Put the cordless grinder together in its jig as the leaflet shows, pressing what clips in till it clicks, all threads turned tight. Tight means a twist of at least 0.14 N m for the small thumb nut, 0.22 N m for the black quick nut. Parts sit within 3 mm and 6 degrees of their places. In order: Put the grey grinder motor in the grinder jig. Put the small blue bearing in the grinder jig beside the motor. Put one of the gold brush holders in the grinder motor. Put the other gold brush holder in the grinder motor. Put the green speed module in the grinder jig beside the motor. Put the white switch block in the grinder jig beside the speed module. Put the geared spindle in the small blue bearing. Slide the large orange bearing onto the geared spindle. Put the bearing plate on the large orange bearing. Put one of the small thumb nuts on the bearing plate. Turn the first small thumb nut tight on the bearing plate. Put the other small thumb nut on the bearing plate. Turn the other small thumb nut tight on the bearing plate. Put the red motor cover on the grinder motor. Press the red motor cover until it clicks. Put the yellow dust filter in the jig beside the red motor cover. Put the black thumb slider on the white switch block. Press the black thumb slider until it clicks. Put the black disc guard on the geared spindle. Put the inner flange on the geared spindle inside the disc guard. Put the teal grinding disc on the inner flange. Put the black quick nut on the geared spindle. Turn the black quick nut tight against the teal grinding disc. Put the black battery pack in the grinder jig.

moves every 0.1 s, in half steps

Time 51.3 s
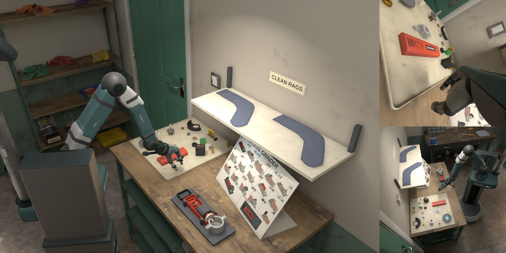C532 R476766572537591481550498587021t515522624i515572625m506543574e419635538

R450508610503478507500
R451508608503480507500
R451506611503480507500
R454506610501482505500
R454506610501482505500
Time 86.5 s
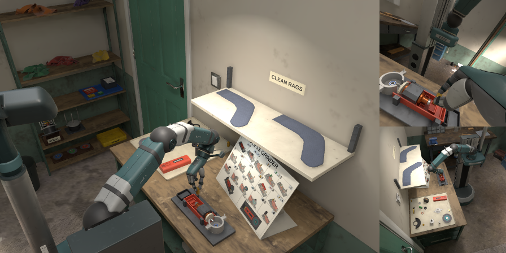C532 R500755516509595470416491447002t515534624i516556626m506545563e469668487

R521532466
R509542485502502501500
R503542495
R500532500500500500500
R499518502
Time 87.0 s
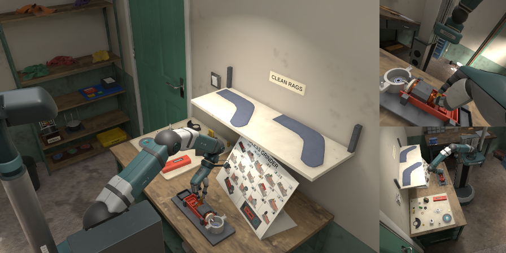C532 R503763511507596472415491448002t515534624i516556626m506545563e473671486

R499508502
hold
hold
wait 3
R498500499
hold
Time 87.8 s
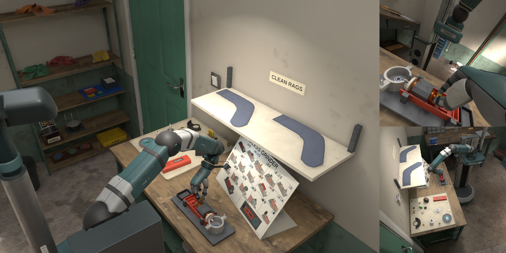C532 R503765511507596472415491448002t515534624i516556626m506545563e473671486

hold
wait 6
R500494500
R500486500
R500472500
R498460503
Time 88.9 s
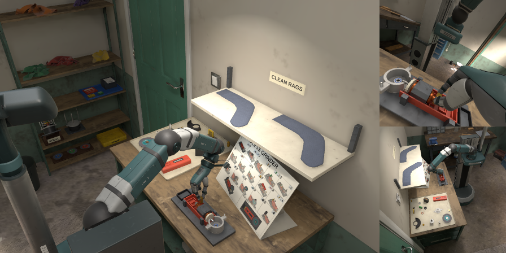C532 R503762511507596472415491448002t515534624i516556626m506545563e473669485

R488460516497496501500
R479470531496494500500
R472492542493492500500
R470508542493492500500
R477512530496494500500
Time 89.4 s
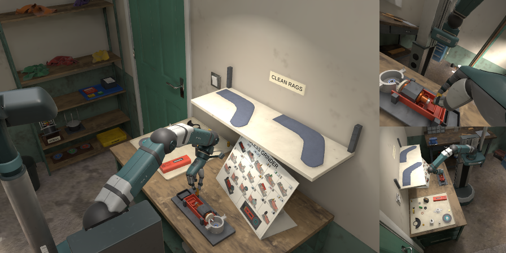C532 R498757519509594468418489444002t515534624i516556626m506545563e468671490

R487508518
R497504505500498500500
hold
hold
hold
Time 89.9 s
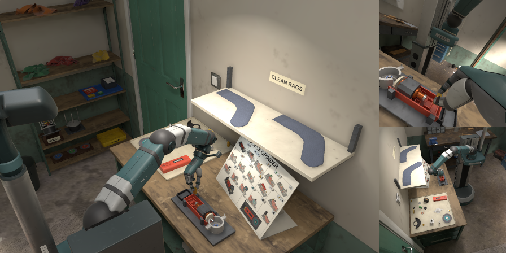C532 R496758521509594468419488443002t515534624i516556626m506545563e467673491

B499500500
B491500502
B480500506
B472500508
B477500507
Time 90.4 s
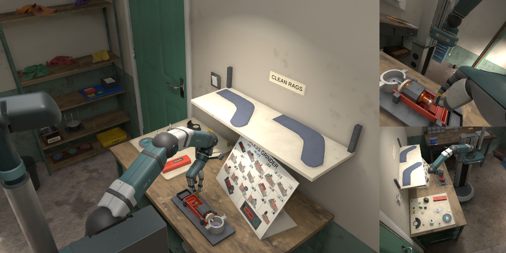C532 R499758516510594468419488442002t515534624i516556626m506545563e470673486

hold
hold
hold
hold
hold
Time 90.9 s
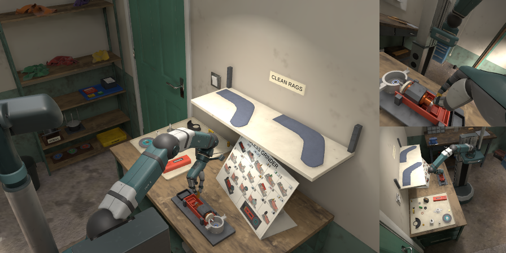C532 R500758514510594468420488441002t515534624i516556626m506545563e471673484

hold
hold
R505496496500502500500
R510492492
R517498487501506498500
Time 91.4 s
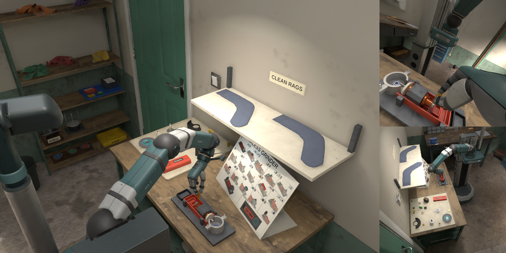C532 R501757514510594468419489442002t515534624i516556626m506545563e472673484

R521508485501506498500
R516526489
R508540495500502500500
R500536500
R498522499
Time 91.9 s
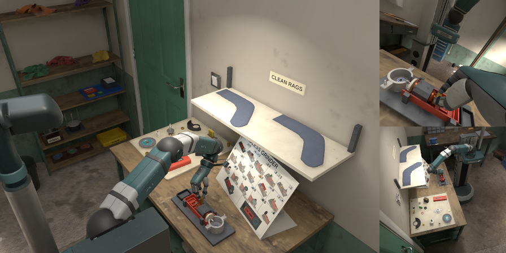C532 R504764512509594468417489445002t515534624i516556626m506545563e475677483

R498508499
R500504500
hold
hold
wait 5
R500502500
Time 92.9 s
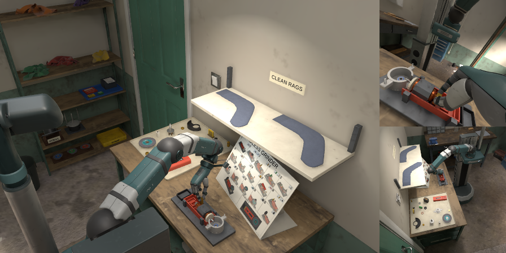C532 R504765512509594468417489445002t515534624i516556626m506545563e475677483

R500504500
R500510500
R499512502499500502500
R499512502
R499508502
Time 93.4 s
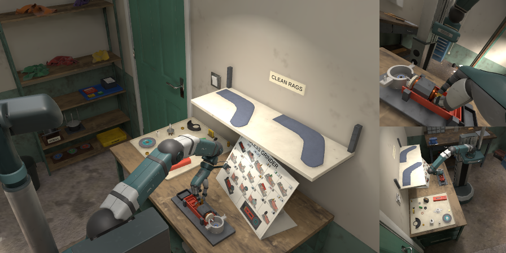C532 R504767512509594467418488445002t515534624i516556626m506545563e475680484

R498504499500500500500
hold
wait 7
R500500500
R500502500
R500506500499500502500
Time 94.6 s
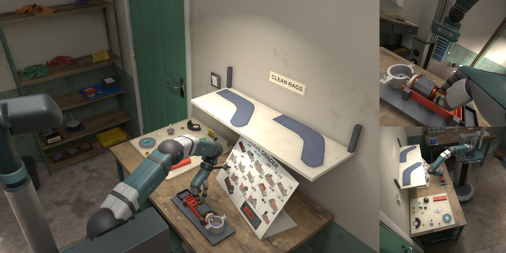C532 R503768512509594467418488445002t515534624i516556626m506545563e475680484

R500510500
R500510500
hold
R500504500
hold
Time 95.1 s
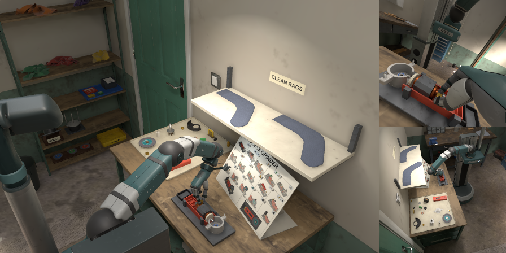C532 R504769512508594467418488445002t515534624i516556626m506545563e475682484

hold
hold
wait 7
R498504499502502497500
R497504498503502495500
R498502496506502494500
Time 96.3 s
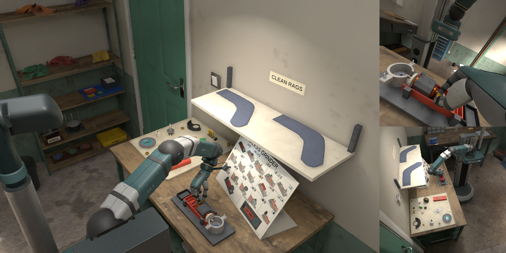C532 R504769512509594468417489445002t515534625i516556626m506545563e475680484

R498502496505500496500
R499504497504500498500
R498504499502500497500t501507499i501494498
Rt500502499i500498499
Rt500499500i500501500
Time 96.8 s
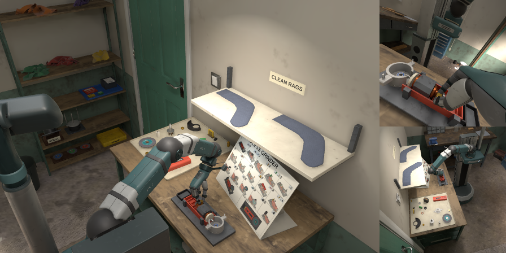C532 R503769512512595471417494445002t516533625i516556626m506545563e474677483

Rt500497500i500504500
Rt500496500i499506500
Rt500495500i499510500m500499505
R501502498500500500500t500497499i499510500m500499504
Rt500501499i499509500m500499508
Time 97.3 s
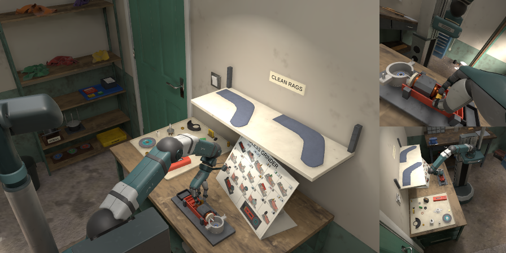C532 R503770512512595471417494445009t515528625i516560625m506544565e474677483

R498500499t500503500i499508501m500500504
R498498499m500501504
R497494501m500500502
R500488500i499501500m500500502
R500484500i500496500m500500502
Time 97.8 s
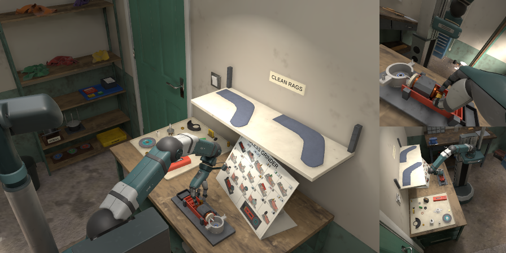C532 R503769511512595471417494445011t515530625i515568626m507544572e474676483

R500486500i500495500m500500502
R500490500
hold
hold
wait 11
R502500501t500497500i500503500
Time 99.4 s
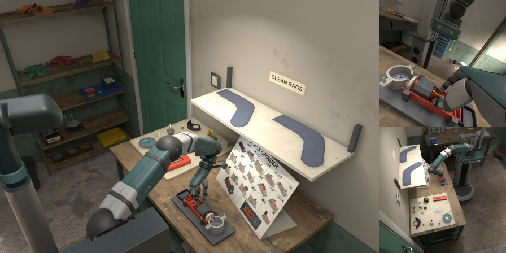C532 R503766511512595471417494445009t515530625i515564626m507544574e474675483

R505500503
R509502505500502500500
R512506507
R510510506
R507512504
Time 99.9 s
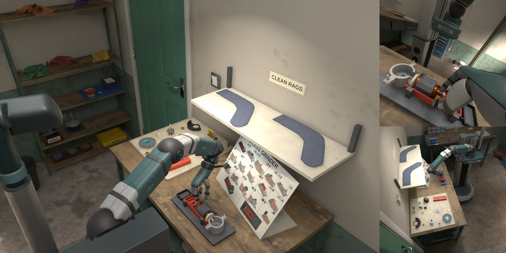C532 R505767513512595471416494446013t515527625i515566626m507544574e475678483

R502512501
hold
R499502502
Rt500507500i500494500
hold
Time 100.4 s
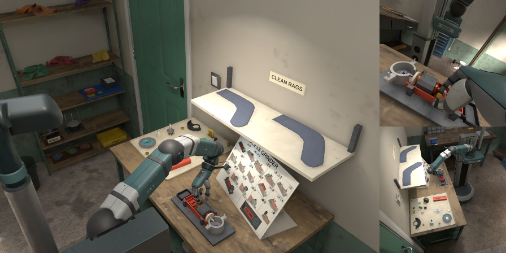C532 R506769513512595471416494446013t515527625i515566626m507544574e475680484

Ri501494500
Rt500506500i501493500
Rt500505500i501494500
Rt500502499i500498499
Rt500505498i501495498
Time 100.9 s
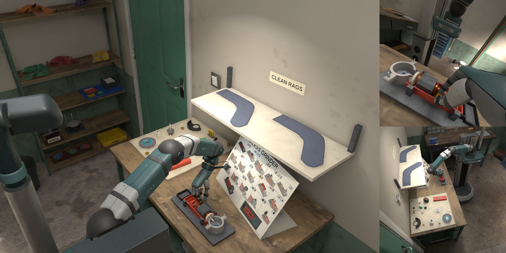C532 R506769513512595471416494446001t515535625i516559626m507544574e475679484

Rt500509497i501491497m500500497
Rt500507498i501493498
Rm500500497
Ri501495498m500500497
Rt500505499m500500497
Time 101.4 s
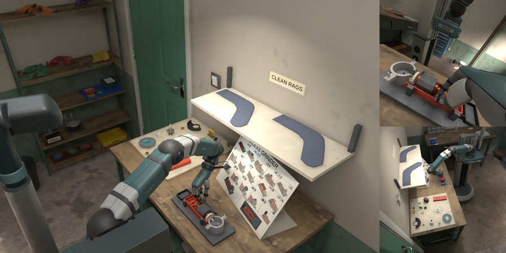C532 R506769513512595471416494446000t515538624i516555625m507544570e475679484

R500500500m500500497
R498498499
R498496496m500500497
R496494495
R495494497
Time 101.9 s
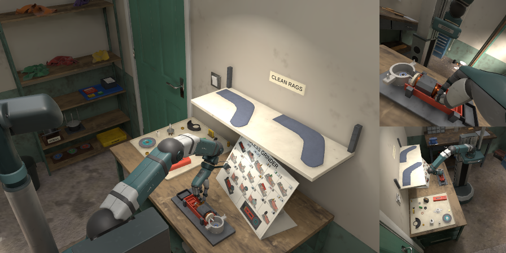C532 R505768513512595471416494446000t515540624i517553624m507544566e475678483

R495496497i500498500
Rt501505498i500497499
Ri500496499m500501499
Rt501506498m500501498
hold
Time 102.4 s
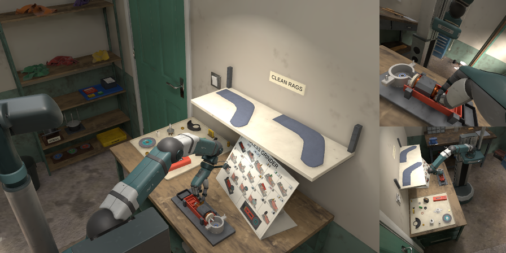C532 R505767512512595470416494446000t515540624i517553624m507545564e475677483

hold
Rm500500499
hold
R499500502
hold
R497500501500500500500
R498500499
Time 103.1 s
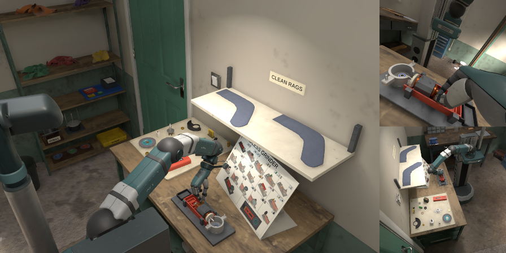C532 R505767512512595470416494446000t515540624i517553624m507545563e475677483

hold
hold
hold
hold
hold
hold
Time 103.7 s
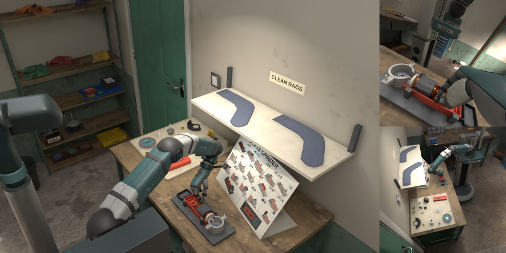C532 R504767512512595470416494446000t515540624i517553624m507545563e475677483

R500492500
R500482500t501505498i500497499
R500468500499506495500t500501500i500499500m500500501
R501460498498512487500t500492501i499508501m500498504
R502470497498518480500t500488501i499512501m500497505
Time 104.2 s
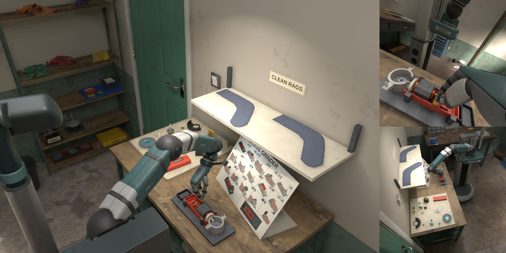C532 R505762512515594469414497449000t515539624i516554625m507544564e474672482

R502484497498524476500m500499507
R503496495497528475500
R503500495498530473500m499501504
R505502496498530473500
R504502498499530474500t500499500m500500502
